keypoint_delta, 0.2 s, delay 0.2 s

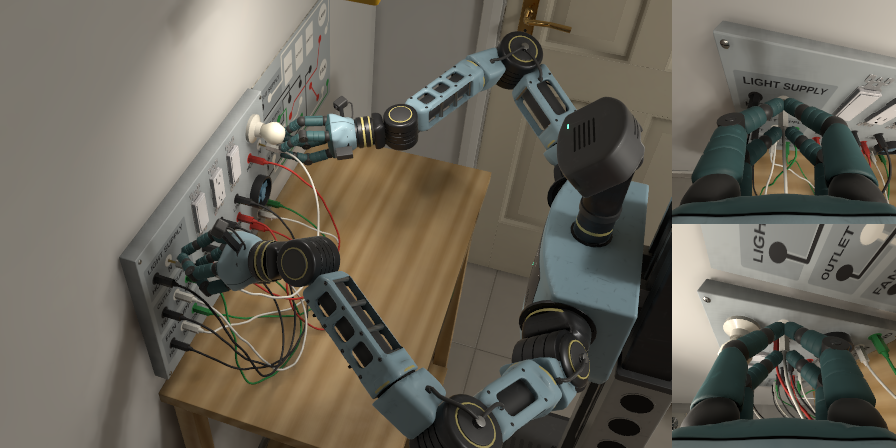R -90 910 1112, -99 11 -8, 9 97 24, 0, tips 19 -5 131, 19 7 131, -19 10 132, -19 -9 131. L -216 865 768, -83 42 37, 33 -17 93, 0, tips 19 6 131, 19 -7 130, -19 -10 131, -19 9 131. Base. Camera 1169, 0 71 70, 100 0 0

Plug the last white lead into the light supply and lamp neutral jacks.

R494498504t500504499i500492497m500491496r500508497 L493500502500500499500500499t500497499i500505498m500507497r500492497 B500500500
